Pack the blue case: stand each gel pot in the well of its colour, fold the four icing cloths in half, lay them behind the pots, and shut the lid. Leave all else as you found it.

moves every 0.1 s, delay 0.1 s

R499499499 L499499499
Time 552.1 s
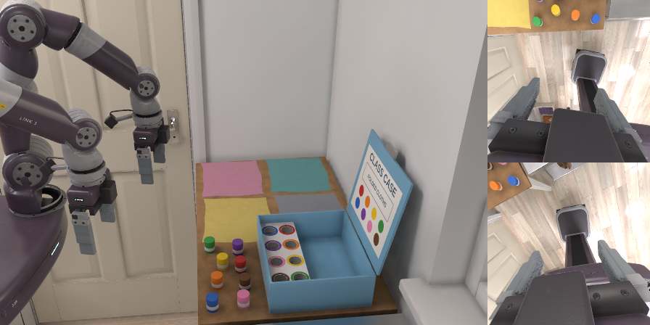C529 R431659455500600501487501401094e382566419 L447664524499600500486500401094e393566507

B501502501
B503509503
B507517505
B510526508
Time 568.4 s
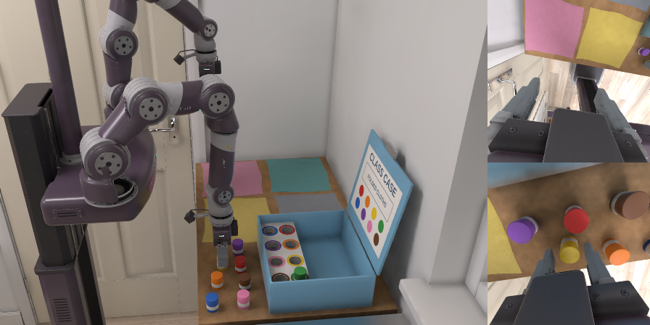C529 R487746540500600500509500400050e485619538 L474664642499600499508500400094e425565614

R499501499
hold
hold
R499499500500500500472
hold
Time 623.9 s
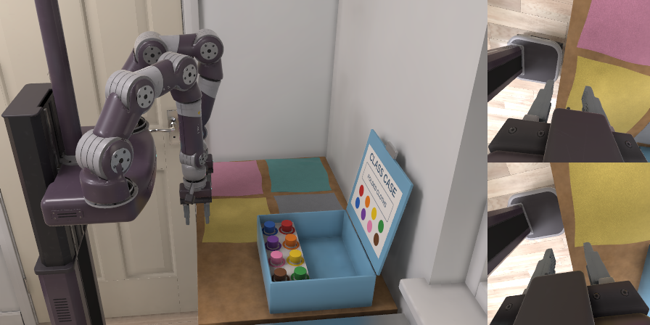C529 R466739576500600500600500509050e460612567 L464739619500600500600500510050e476613621

hold
hold
B504500500
B515500501
B529500501
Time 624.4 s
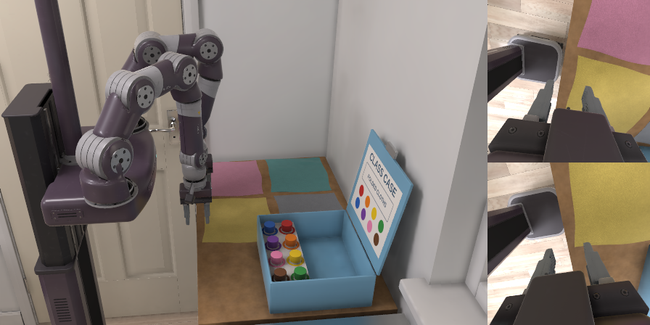C529 R466739576500600500600500509050e461612567 L464739619500600500600500510050e476612621

B542500502
B549500502
B551500502
B545500502
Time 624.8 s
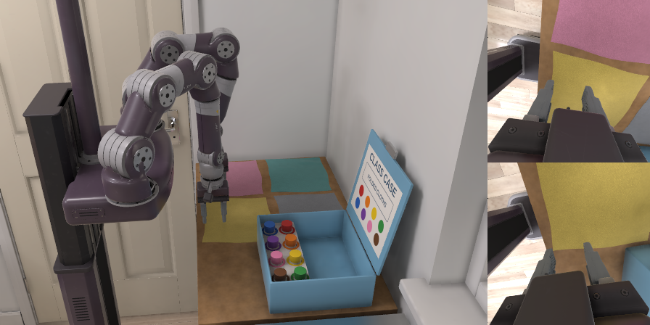C529 R482739578500600500600500510050e477613568 L480739620500600500599500510050e492612623

B534500502
B519500501
hold
hold
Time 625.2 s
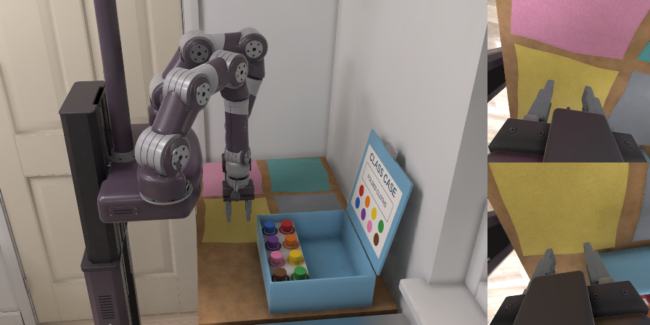C529 R498739580500600500599500510050e491612570 L496739622499600500599501510050e506612625

hold
hold
hold
hold
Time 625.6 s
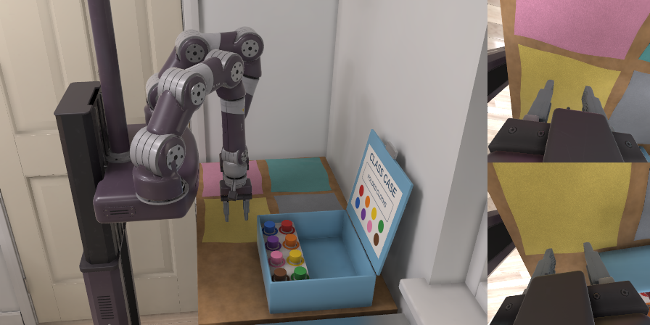C529 R497739579500600500599500510050e491612570 L494739622500600500599500510050e507612625

hold
hold
L498499499
hold
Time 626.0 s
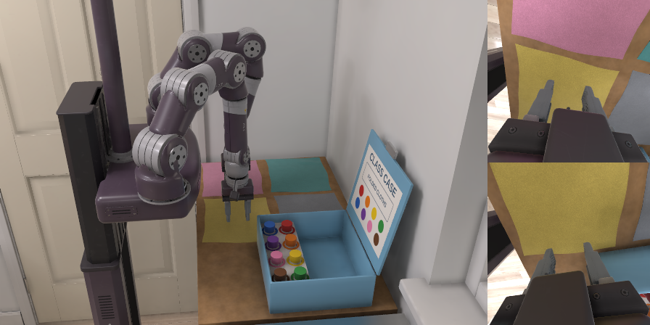C529 R497739579500600500599500510050e491612570 L495739622500600500599500510050e507612625

R499503499 L500503499
R499510498 L499509498
R498516498500501500500e506515508 L498516497500501500500
R498520498e507519510 L498520496
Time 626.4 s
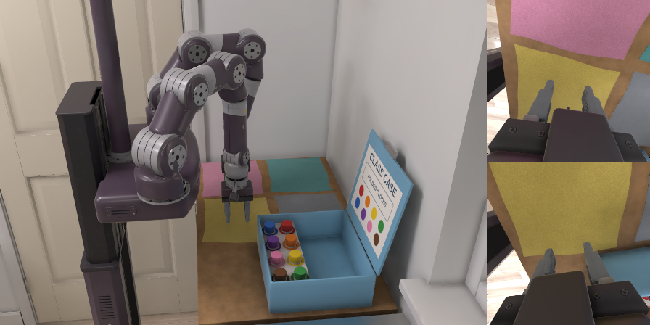C529 R497741579500600500599500510050e492614571 L495741622500600500599500510050e507614625

R498520498e507519509 L498520497
R498518498 L499518498
R498514499 L499515498
R499512499 L498512498
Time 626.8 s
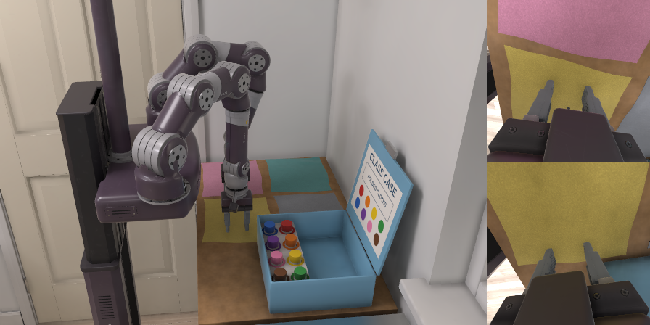C529 R497750579500600500600500509050e494622575 L495750621500600500600500510050e511624624

R499509498 L499508499
R499506499 L499505499
R499503499 L499503499
hold
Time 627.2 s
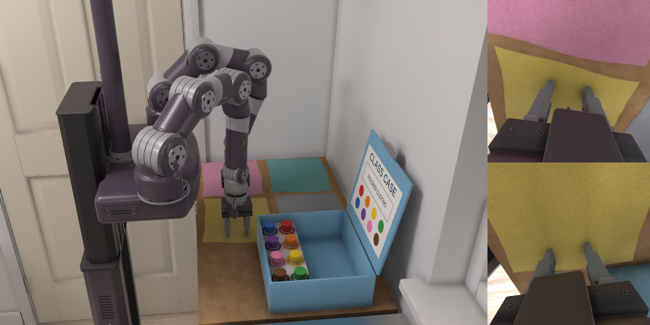C529 R497754579500600500600500509050e495627576 L494754621500600500600500510050e512629624

hold
hold
hold
R499501499500500500494 L499500499500500500494
hold
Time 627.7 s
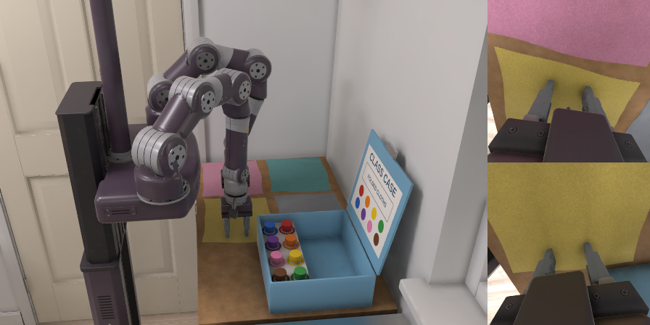C529 R497754579500600500600500510049e495627576 L494754621500600500600500510050e512629624

hold
hold
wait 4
R500501499500500500494 L500501499500500499496
hold
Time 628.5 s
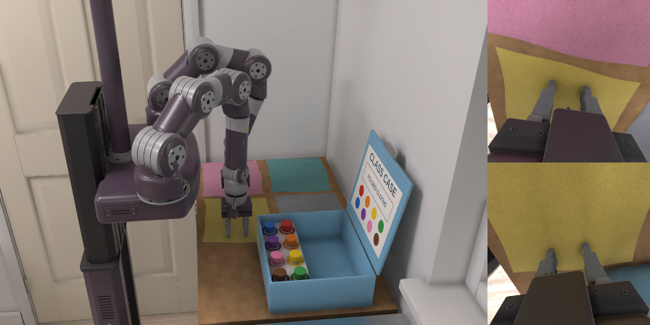C529 R497754579500600500600500509044e495627576 L494754621500600500600500510044e512629624

hold
R499501499
R499501499500500500495 L500500500500500500494
hold
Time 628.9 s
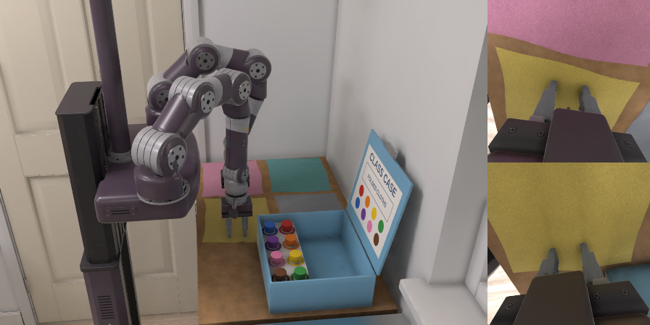C529 R497754579500600500600500509038e495627576 L494754621500600500600500510040e512629624

hold
hold
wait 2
R499501499500500500494 L499501499500500500495
hold
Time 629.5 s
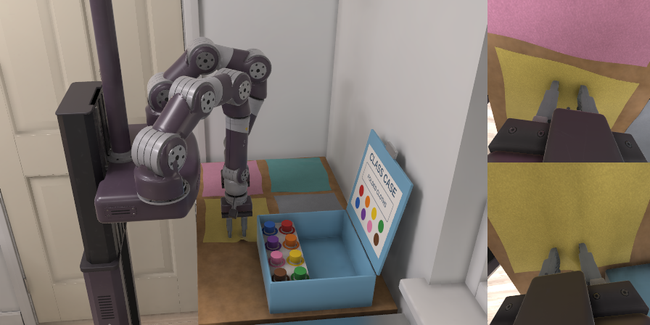C529 R497754579500600500600500509034e495627576 L494754621500600500600500510034e512629625

hold
hold
hold
R500501499500500500495 L500500499500500499495
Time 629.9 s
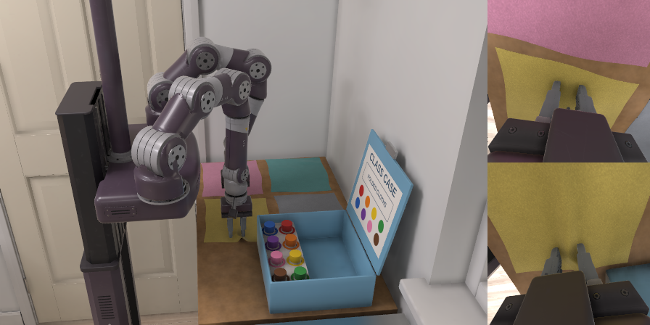C529 R496754579500600500600500509029e495627576 L494754621500600500600500510029e512629624

hold
hold
hold
hold
R499501499500500500494 L500501499500500500495
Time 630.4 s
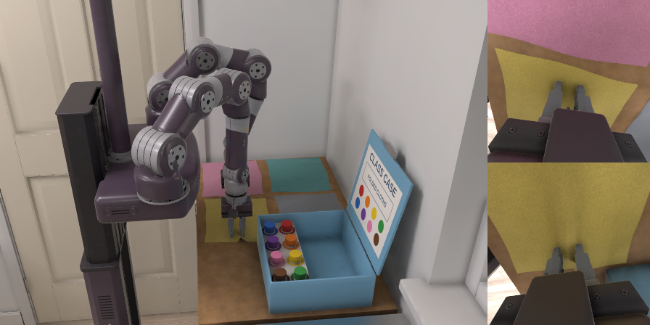C529 R497754579500600500600500509024e495627576 L494754621500600500600500510024e512629624

hold
hold
hold
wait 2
R500501499500500500494 L499501499500500500493
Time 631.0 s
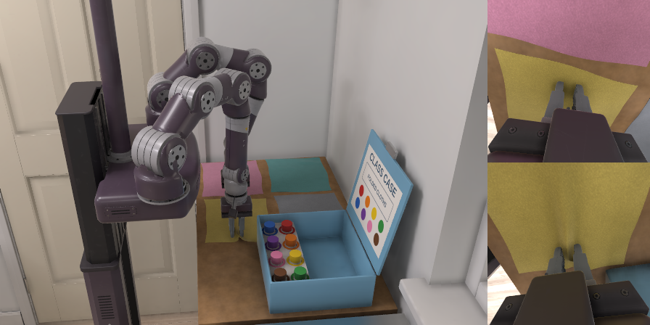C529 R497754579500600500600500509019e495627576 L494754621500600500600500510019e512629624

hold
hold
hold
R499501499
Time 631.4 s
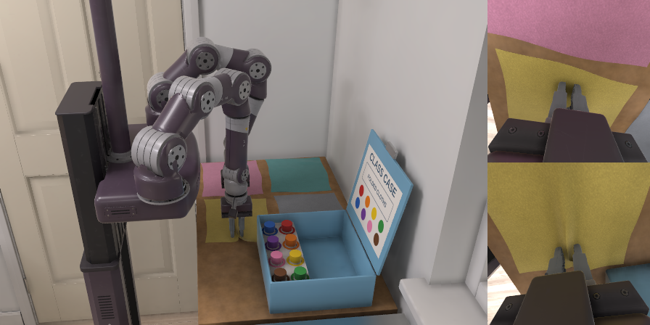C529 R497754579500600500600500509014e495627575 L494754621500600500600500510013e512629624

hold
hold
hold
R499501499500500500494 L500500499500500499496
hold
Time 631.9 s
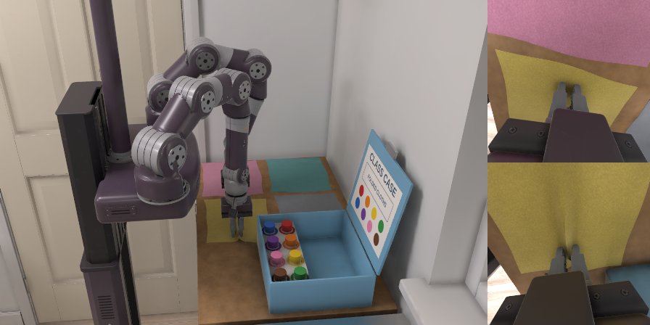C529 R497754579500600500600500509013e495627576 L494754621500600500600500510013e512629624

R499501499
R499501499501500500503
R499501499501500500495 L500500499500500500495
R499501499500500500500
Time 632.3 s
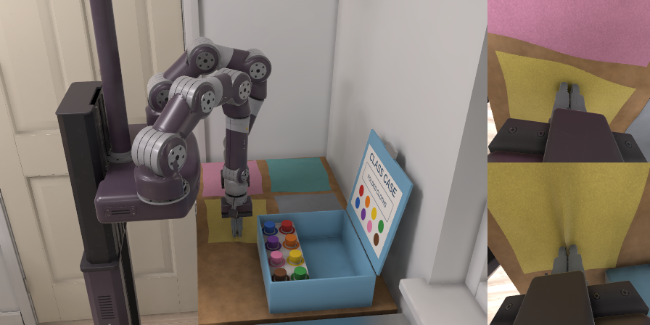C529 R497754579500600500600500509005e495627575 L494754621500600500600500510000e512629624

hold
hold
hold
hold
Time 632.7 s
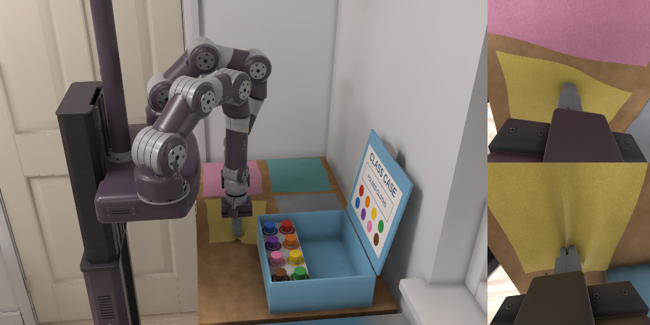C529 R497754579500600500600500509002e495627575 L494754621500600500600500510000e512629624

hold
hold
hold
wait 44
L499497499
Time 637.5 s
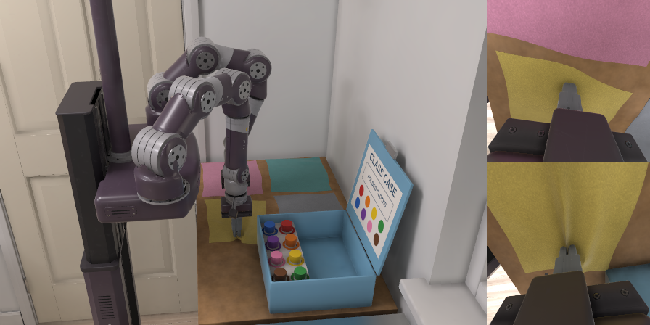C529 R497754579500600500600500509002e495627576 L494754621500600500600500510000e512629624

L499493499500500500535
L499491499
L499492499500500500540
L499495499500500500531
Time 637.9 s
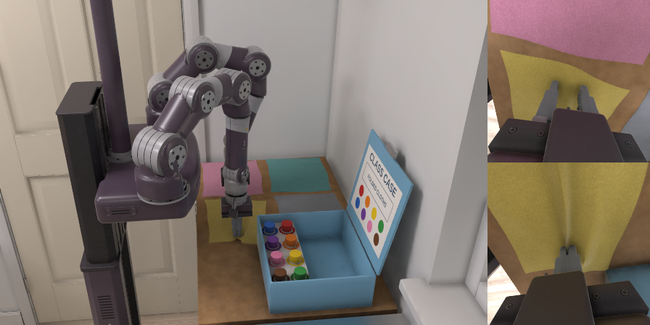C529 R497754579500600500600500509002e495627576 L494752621500600500600500510046e511627624

hold
hold
hold
L499501499
L499502499
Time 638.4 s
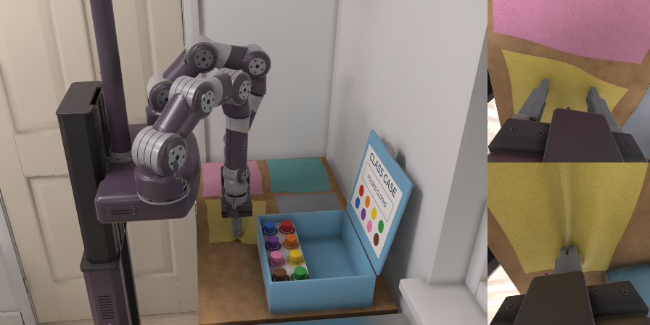C529 R497754579500600500600500509002e495627576 L494751621500600500600500510066e511625624

L499504499
L499506499
L500506499
L500506499
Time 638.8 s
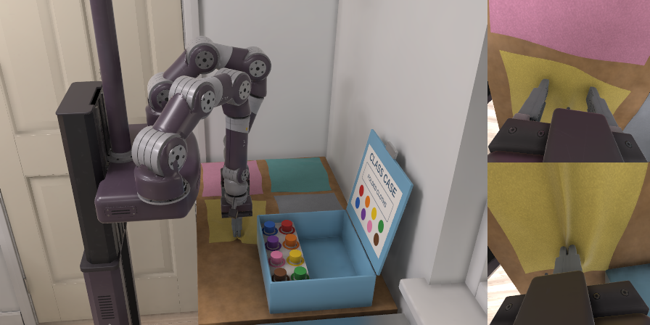C529 R497754579500600500600500509002e495627576 L494753621500600500600500510066e511628624

hold
hold
hold
L499502498500500499492
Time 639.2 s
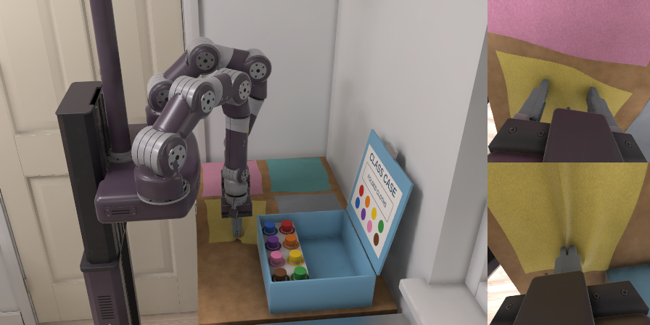C529 R497754579500600500600500509002e495627576 L495754621500600500600500510066e512629624

hold
L500502499
hold
L500502499500500500494
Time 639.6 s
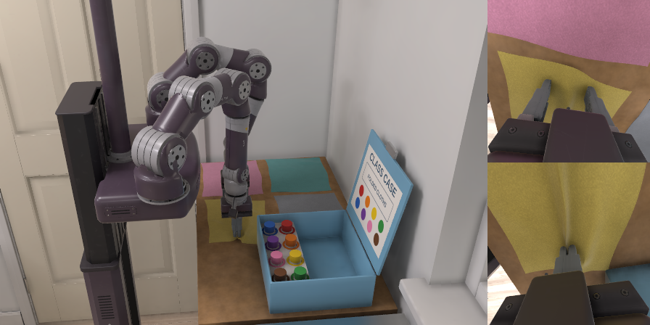C529 R497754579500600500600500509002e495627576 L494754621500600500600500509059e512629624

hold
L500502499500500499493
hold
L500502499500500500493
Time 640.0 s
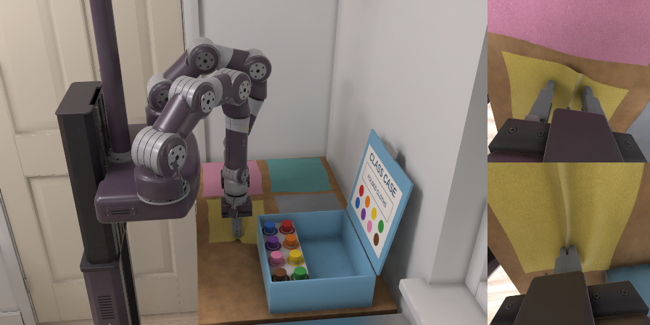C529 R497754579500600500600500509002e495627576 L494754621500600500600500509047e512629624

hold
L500502499500500499493
hold
L500501499500500500493
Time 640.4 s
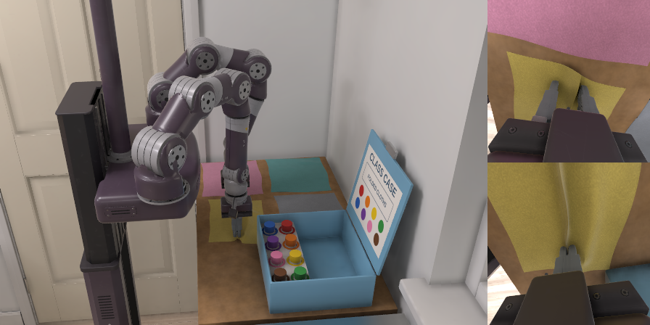C529 R497754579500600500600500509002e495627576 L494754621500600500600500509035e512629624

hold
hold
L500501499500500499494
hold
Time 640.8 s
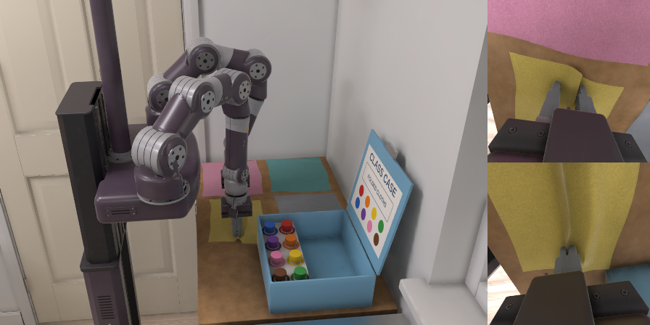C529 R497754579500600500600500509002e495627576 L494754621500600500600500509024e512629624

hold
L500501499500500500493
hold
hold
